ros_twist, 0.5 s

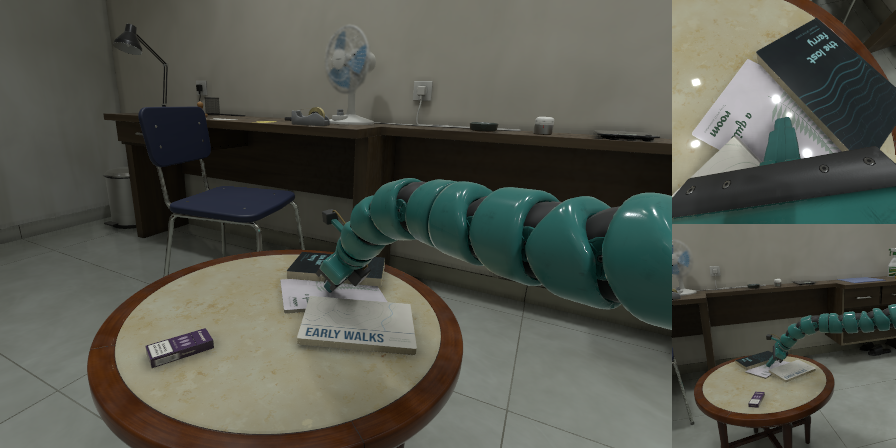R 923 -47 485, 60 14 -79, 52 -82 25, 0. Camera 220 160 852, 91 -28 -30, -28 -96 3

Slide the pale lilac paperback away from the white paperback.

twist: {linear: {x: -0.014, y: 0.000, z: 0.055}, angular: {x: 0.06, y: 0.04, z: -0.10}}
gripper: {position: 0.000}
